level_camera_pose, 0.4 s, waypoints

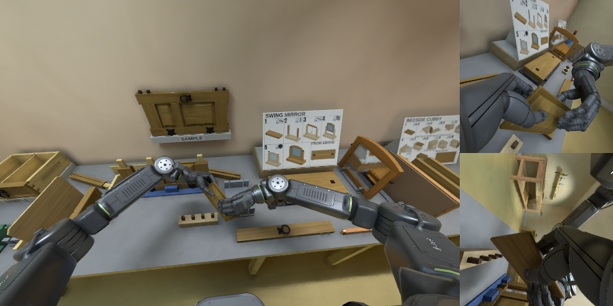R -17 524 279, -74 55 37, -56 -21 -80, 26, tips 13 20 105, 18 58 106, 4 58 105, -10 59 102, -23 60 92. L -57 498 318, 62 48 -62, -61 -21 -77, 8, tips 13 -28 104, 18 -49 105, 3 -48 105, -11 -47 102, -23 -45 91. Base. Head -5 43. Camera 714, 0 68 73, 100 0 0
R496631320426555537444479420026t500500500i500500500m500500500r500500500l500500500 L486625329562548438439479423008t500500500i500500500m500500500r500500500l500500500 B500500500 E500500

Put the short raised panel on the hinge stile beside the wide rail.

R503626317426556538444479420026 L486625329562548438439478423000t499488496i500508497m500502499r500501500
